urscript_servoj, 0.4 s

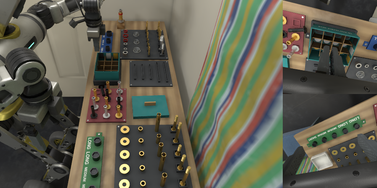R joints 127 68 -93 111 -64 113 -131, 342 -306 270, 0 0 -100, 0 100 0, 110. L joints 95 58 -72 134 -72 106 -91, 295 204 170, -1 3 -100, -20 98 3, 5. Torso joints 334. Base. Camera 619 -617 777, -9 68 -72, 99 17 4
servoj([2.2106, 1.1847, -1.6197, 1.9448, -1.1236, 1.9774, -2.2931]) # right
rq_move(0) # right
servoj([1.6562, 1.0210, -1.2486, 2.3323, -1.2538, 1.8486, -1.5801]) # left
rq_move(244) # left
set_torso([0.334])
set_base([0.000, 0.000, 0.0000])

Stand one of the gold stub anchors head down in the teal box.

servoj([1.6296, 0.8767, -1.2851, 2.2480, -1.3250, 1.8209, -1.5339]) # left
rq_move(205) # left
set_base([0.000, 0.000, -0.0001])
